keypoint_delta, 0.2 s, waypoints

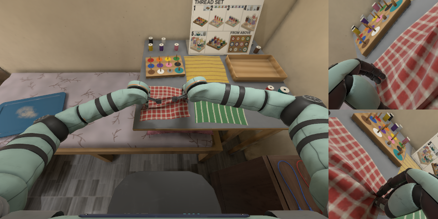R 102 508 385, 1 100 0, -1 0 100, 0, tips 14 41 101, 18 51 106, 2 45 104. L -86 529 388, 0 100 0, 1 0 -100, 64, tips 13 -1 105, 18 -78 105, 4 -78 105. Base. Head 0 50. Camera 544, 0 85 53, 100 0 0

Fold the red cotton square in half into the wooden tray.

R500500500t504526483i498474487m502489493 L500502500500501496500501505t500500500i500500500m500500500 B500500500
